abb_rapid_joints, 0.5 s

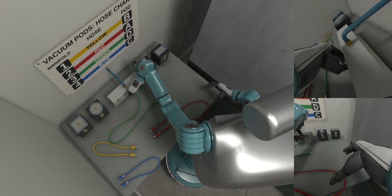R joints -4 9 -32 134 12 -72 46, 323 14 131, -6 63 -77, 100 8 -1, 96, tips 15 -12 123, 21 106 124, 4 106 125. L joints 36 2 24 75 -47 -114 104, 423 455 53, 7 1 -100, 76 -65 5, 8, tips 15 -37 124, 25 -60 126, 9 -59 126. Torso joints 398. Base. Camera -52 425 1181, 35 -4 -94, -10 -100 1
T_ROB_R: MoveAbsJ [-4.1,8.7,-32.2,134.0,11.8,-71.9,45.6], vmax, fine, tool0;
T_ROB_R: g_MoveTo 96.0;
T_ROB_R: Set_thumb [15.0,-11.9,123.1];
T_ROB_R: Set_index [21.2,105.6,124.2];
T_ROB_R: Set_middle [4.0,106.2,125.3];
T_ROB_L: MoveAbsJ [35.8,1.9,24.5,75.0,-46.7,-113.6,103.6], vmax, fine, tool0;
T_ROB_L: g_MoveTo 7.7;
T_ROB_L: Set_thumb [14.7,-36.7,123.7];
T_ROB_L: Set_index [24.8,-59.7,125.6];
T_ROB_L: Set_middle [8.6,-59.0,125.6];
Set_torso [398.5];
Set_base [0.0,0.0,0.0];

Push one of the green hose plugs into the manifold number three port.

T_ROB_L: MoveAbsJ [35.8,1.9,24.2,76.2,-47.0,-114.7,102.7], vmax, fine, tool0;
T_ROB_L: g_MoveTo 27.7;
T_ROB_L: Set_thumb [14.8,-26.1,124.3];
T_ROB_L: Set_index [23.9,-67.1,125.5];
T_ROB_L: Set_middle [6.5,-67.7,125.3];
Set_base [-0.3,-0.2,0.0];
